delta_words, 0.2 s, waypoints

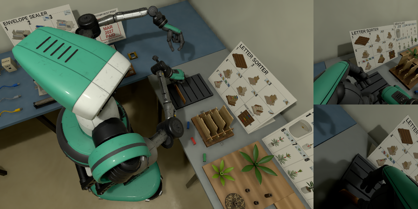R 108 975 692, 11 99 -7, 92 -7 39, 19, tips 15 30 124, 23 64 125, 6 64 125, -10 40 66, -21 40 60. L 92 795 789, 9 76 -64, -99 0 -14, 19, tips 15 -30 124, 24 -64 125, 6 -64 126, -10 -41 66, -21 -39 59. Base. Camera 1058, -1 87 49, 100 2 0

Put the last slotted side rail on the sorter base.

R down 1 tipaway 0 close 1i500500500m500499500r500500500l500500500 L near 1 tipaway 0 close 1t500500500i500500500m500500500r500500500l500500500 B500500500
